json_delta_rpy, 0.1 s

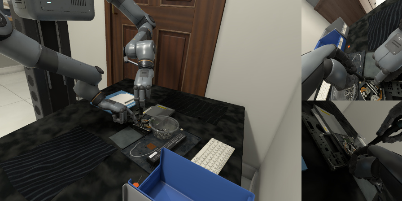R 419 10 510, 30 2 -95, 82 50 27, 0, tips 35 77 94, 30 110 120, 6 40 65, -13 37 60. L 484 49 629, 8 1 -100, -52 85 -3, 7, tips 16 -34 123, 24 -57 124, 6 -59 124, -14 -43 56. Base. Camera 883 -468 960, -50 74 -44, 81 59 7

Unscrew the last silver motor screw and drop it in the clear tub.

{"left": {"position": {"x": -1.1, "y": -1.3, "z": 0.7}, "rotation": {"roll": -0.1, "pitch": 0.1, "yaw": -8.3}, "grip": 0.00}}
